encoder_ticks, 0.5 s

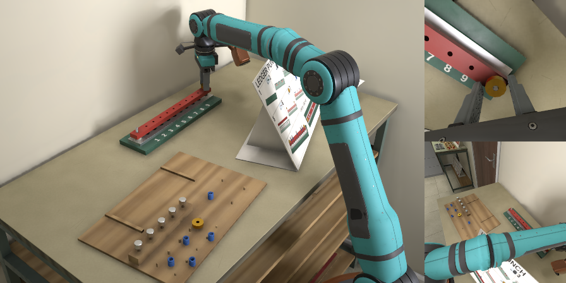R joints 15 25 72 0 83 112, 880 -215 71, 0 0 -100, 80 -60 0, 38. Base. Camera -143 1001 878, 53 -65 -55, -78 -63 0
2216,2333,2864,2051,2991,3324,38,0,0,2048

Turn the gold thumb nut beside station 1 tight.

2216,2333,2865,2047,2992,2581,38,0,0,2048
